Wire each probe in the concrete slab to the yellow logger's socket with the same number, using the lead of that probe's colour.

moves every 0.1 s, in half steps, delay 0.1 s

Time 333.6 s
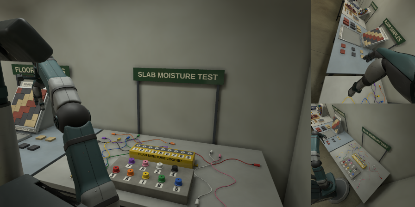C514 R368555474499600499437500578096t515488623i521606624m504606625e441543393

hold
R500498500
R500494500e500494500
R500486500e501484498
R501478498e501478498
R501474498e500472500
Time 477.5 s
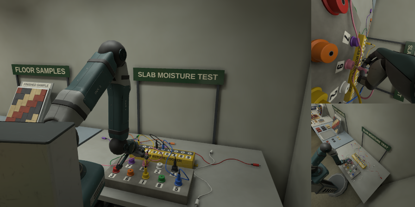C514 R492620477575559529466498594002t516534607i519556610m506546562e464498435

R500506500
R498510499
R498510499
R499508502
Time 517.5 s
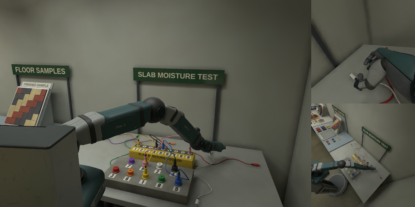C514 R585632518508561579600500490021t517522606i517572607m507543574e499547432

R500518500
hold
hold
hold
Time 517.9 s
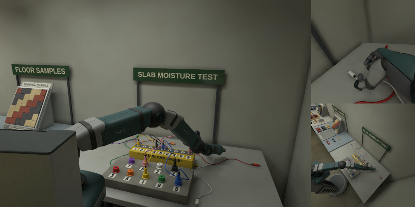C514 R585635518508561579600500490021t517522606i517572607m507543574e499552432

hold
R501504521500498500500
R504510541500496500500
R506516548500496500500
R505520542500496500500
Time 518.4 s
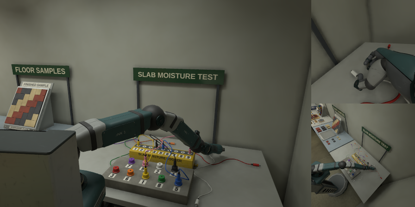C514 R586637524506561579600500492021t517522606i517572607m507543574e498560434

R503522532
R500522523
R501520511
R502516504501500498500
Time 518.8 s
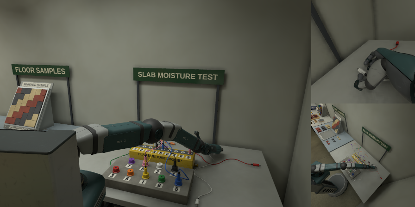C514 R586641530505562579600500494021t517522606i517572607m507543574e497571434

R502508501
R500502500500500500500
hold
Rt500505500i500495500
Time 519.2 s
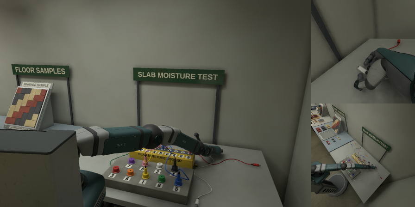C514 R586643530505561579600500494021t517522606i517572607m507543574e497575434

hold
hold
Ri500495500
Rt500501500
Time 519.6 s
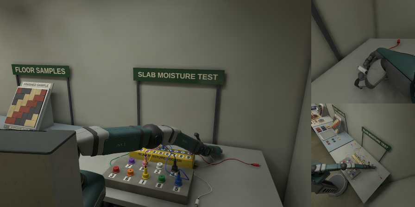C514 R586643530505561579600500494014t517526606i517567607m507543574e497575434

Rt500501500i500495500
Rt500503500i500495500
Rt500504500
Ri501495500
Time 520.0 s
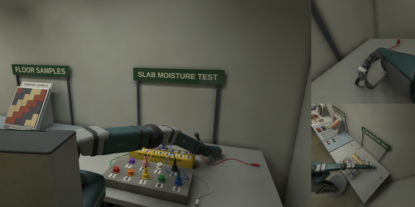C514 R586643530505561579600500494009t517529606i518562608m507543574e497575434

Rt501504500i501495500
Ri501495500
Rt500500499i500500499
Rt500501498i500499498m500500498
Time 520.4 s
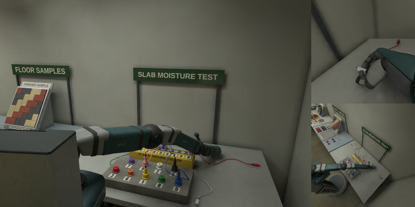C514 R586643530505561579600500494004t518532607i519558608m507543574e497575434

Rm500500497
Rt500503499i500497499m500500497
Rm500500497
Rm500500497
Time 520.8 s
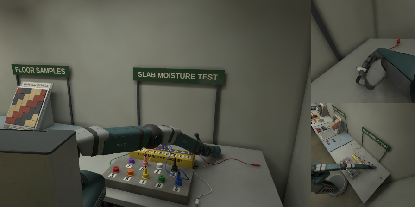C514 R586643530505561579600500494003t518532606i518558607m507543571e497575434

hold
Rt500500499i500499500m500500501
Rt500498500i500501500
Rm500500502
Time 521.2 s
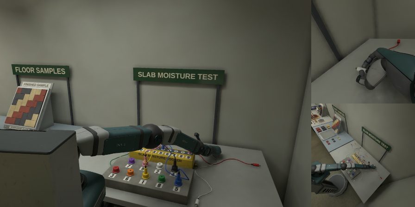C514 R586643530505561579600500494003t518533606i518558608m507543569e497575434

Ri500501499
Rt500499500
Rt499505500i500495500m499500504
Ri500496501
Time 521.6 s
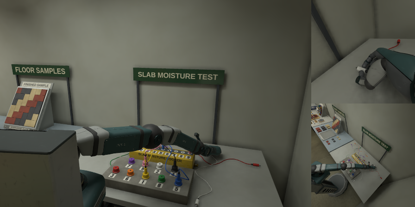C514 R586643530505561579600500494005t518531606i518559607m507543570e497575434

Rt500503500i500501500
Rt500501499i500499498m500500501
Ri501498497m500500497
Rt500502498i501496498
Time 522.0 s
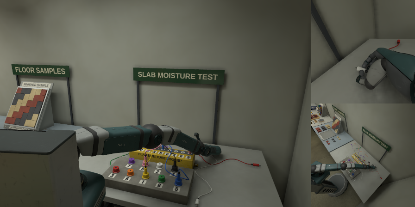C514 R586643530505561579600500494003t518533607i518559608m506543574e497575434

hold
Rt500502499i500497499m500500497
Rm500500497
Rt500505498i501495498
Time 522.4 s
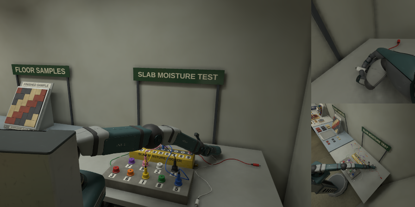C514 R586643530505561579600500494002t518533606i519558608m506543570e497575434

Rt501513494i503487493m500501498
Rt502521487i504480486
Rt503524485i505478484m500500497
Rt502520487i504481487m500500497
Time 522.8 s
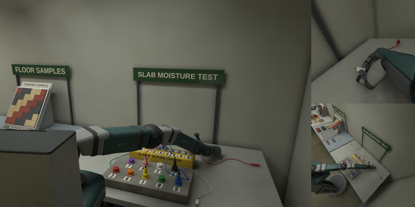C514 R586643530505561579600500494002t518534606i518557608m506544567e497575434

R499498502t501517490i503484490
R499490502t501512493i502488493m500500497
R500458500m500501498
R500424497
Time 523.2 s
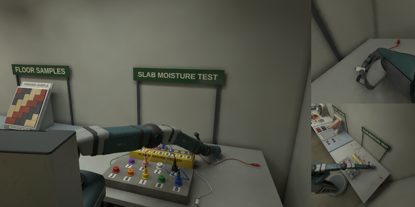C514 R586642530505561579600500494002t518534606i519558608m506544564e497574434

R497396490t501514493i503487492
R496382482500502500500t501512493i503488492
R495374473t501513493i503486492
R492376465499502502500t502516491i504484490
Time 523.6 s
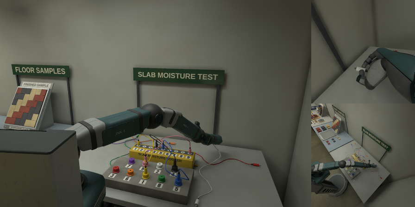C514 R586622528505561579600500494002t518534606i518558608m506545562e497551434

R489378459499504502500t502519489i504482488
R489378456t503521487i505480485
R490378454500504500500t503523485i505478483
R491378453500504500500t503525483i506476481
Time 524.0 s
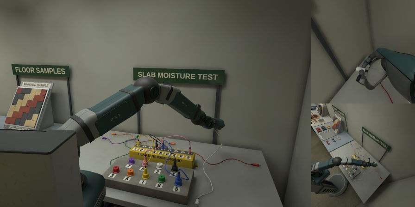C514 R584595520507561579600500491002t518534607i518557609m506545562e493525427

R491380453499504502500
R490378454499504502500
R490378454499504502500t503525482
R490378454498504499500
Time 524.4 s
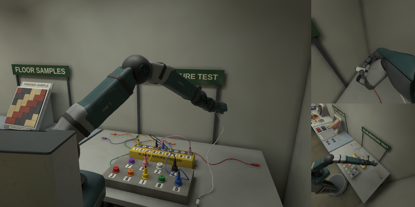C514 R583569509510561579599500487002t518534607i518557609m506545562e485507418

R489380453498504499500t503524484i506478482
R486380453500504500500t503522486i505479484
R480382454499504502500t502518489i504483487m500500499
R476382453499504502500t502517489i504483488
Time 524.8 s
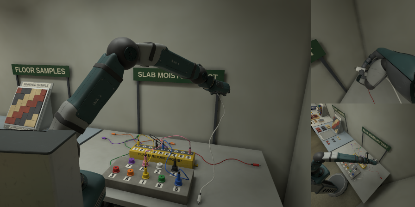C514 R580543499513561578599500484002t518534607i518557609m506545562e476495408

R471384452500504500500t501513492i503486491
R469384453i503487491
R469384453500502500500t501512493
R469384453500504500500m500500501
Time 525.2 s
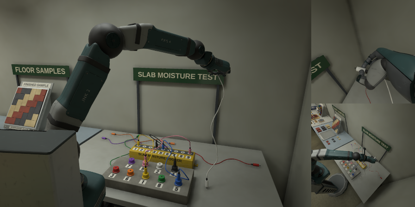C514 R575518488515561578598500482002t518534607i518557609m506545562e466486399

R469384453i503488492
R466384453499504502500
R463384453
R461388456500502500500
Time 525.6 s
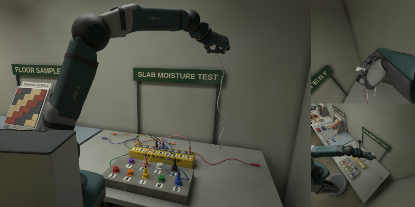C514 R568493478517561578598500479002t518534607i518557609m506545562e459482392

R449402465
R434420477500496500500
R411446497498490499500
R392470515500486500500
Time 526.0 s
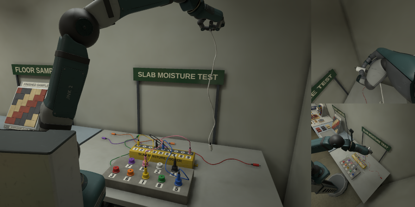C514 R557472470517561578598500479002t518534607i518557609m506545563e452480388

R379486525499482502500t501513493i503486491
R375494529499478502500t501516491i503484489
R374500534500476500500t502518489i504482487
R375502537500476500500t502521487i504480484
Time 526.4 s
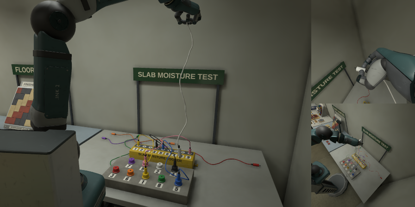C514 R532467473507561579600500491002t518534607i518557609m506545563e439477380

R373500535499474502500t503523485i505478482
R373500535499472502500t503525483i505477480
R373500535499472502500
R372500537499470502500
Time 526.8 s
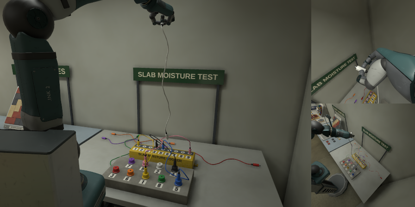C514 R505467480493561579600499509002t518534607i519557609m506545563e431478371

R374500538495470503500
R380500536493470505500
R422500525495480503500
hold
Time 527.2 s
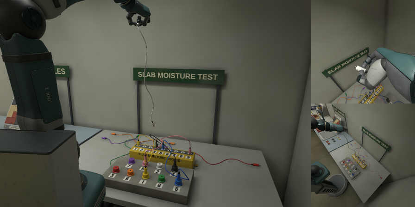C514 R479467486476563574595502530002t518534607i519557609m506545563e430478366

Rt503524484i505478482
Rt502520487i504481485m500501499
R496500502t502516490i503484488m500501498
Rt502512493i503488492
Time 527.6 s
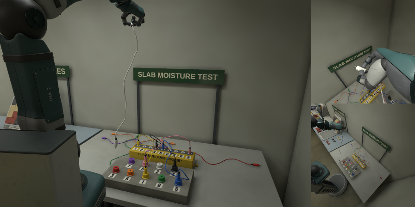C514 R475467487473564572594503533002t518534607i519557609m506545562e430478366

R499500502m501500500
R499500502
R499500502
hold
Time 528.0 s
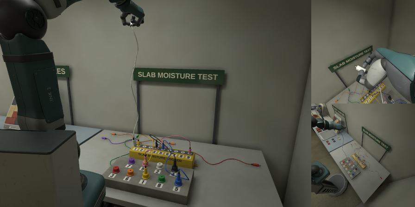C514 R475467487473564572594503533003t518534607i518557608m507546561e431478366

hold
hold
R449500513499488502500
R398500527499474502500
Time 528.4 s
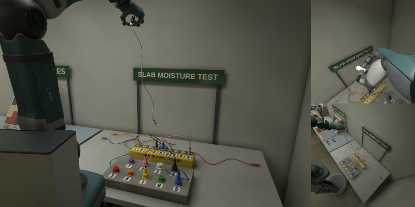C514 R475467487473564572594503533003t518534607i518557608m507546562e431478366

R376500532500468500500t501514493i503487491m499499501
R374500534503468500500t502516491i504485489
R374500534506468499500t502519489i504483487
R370500533507468501500t503521486i505481485
